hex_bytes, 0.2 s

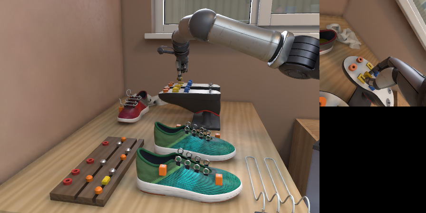R 92 194 1191, 0 100 0, 22 0 98, 2, tips 13 30 104, 14 50 105, 6 38 53, -8 35 47. Base. Camera 382, 0 27 96, 100 0 0

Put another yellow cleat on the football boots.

8077FF860800801812FFF800800800800800800800800800800800800800800800
